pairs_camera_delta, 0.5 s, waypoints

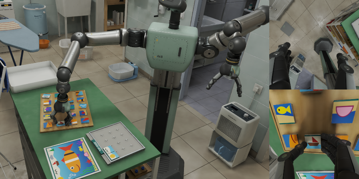R -435 189 1529, -19 86 48, 93 -1 38, 39, tips 0 -29 145, 23 27 147, 0 27 147, -23 27 147. L 446 -1 1285, -7 86 51, -98 -16 14, 126, tips 0 76 145, 23 -74 147, 0 -74 147, -23 -74 147. Base. Camera 1003, 7 -86 -51

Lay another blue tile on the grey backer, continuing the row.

R: position x=+0 y=+3 z=+2 rotation rx=-0.1 ry=+0.0 rz=+0.0 grip=-20 thumb thumb_x=+0 thumb_y=+7 thumb_z=+0 index index_x=+0 index_y=-3 index_z=+0 middle middle_x=+0 middle_y=-3 middle_z=+0 ring ring_x=+0 ring_y=-3 ring_z=+0 | L: position x=+0 y=+0 z=+0 rotation rx=+0.0 ry=+0.0 rz=+0.1 | base forward=+0 left=+0 turn_left=+0.0
